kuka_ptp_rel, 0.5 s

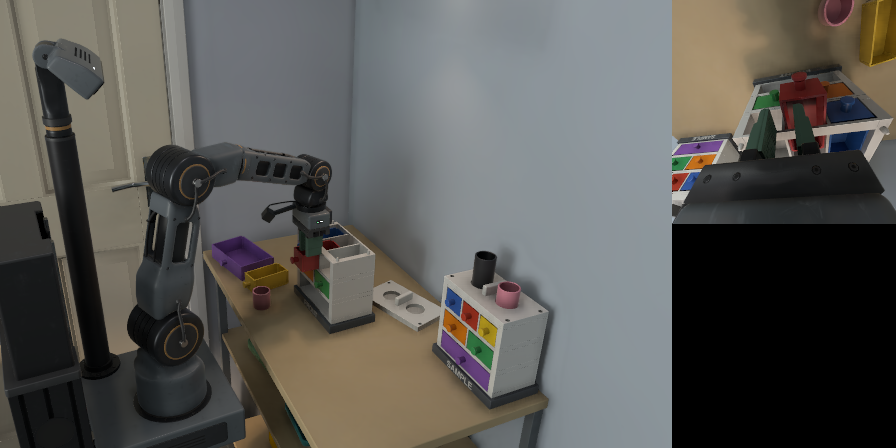R joints -18 5 104 0 71 19, 436 118 199, 0 0 -100, 2 100 0, 24. Torso joints 371. Base. Camera -142 -1053 870, 44 79 -42, 88 -47 2

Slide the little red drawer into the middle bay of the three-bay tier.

PTP_REL {A1 -8.02, A2 -12.29, A3 14.44, A4 -6.15, A5 -12.69, A6 10.88}
